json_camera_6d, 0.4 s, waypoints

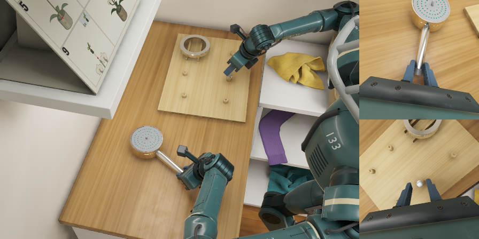R 180 -179 1395, -32 34 88, 63 -62 47, 37. L 13 160 1204, -42 17 89, 69 -58 44, 22. Base. Camera 1077, 0 -61 -80
{"right": {"position": [0.180, -0.179, 1.395], "rotation": [-0.704, -0.710, 0.015, 0.632, -0.616, 0.470], "gripper": 0.037}, "left": {"position": [0.013, 0.160, 1.204], "rotation": [-0.594, -0.795, -0.124, 0.687, -0.582, 0.436], "gripper": 0.022}, "base": [0.000, 0.000, 0.000]}

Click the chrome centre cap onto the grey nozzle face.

{"right": {"position": [0.179, -0.161, 1.421], "rotation": [-0.705, -0.709, 0.015, 0.632, -0.617, 0.468], "gripper": 0.037}, "left": {"position": [0.013, 0.160, 1.204], "rotation": [-0.593, -0.796, -0.124, 0.687, -0.580, 0.438], "gripper": 0.000}, "base": [0.000, 0.000, 0.000]}
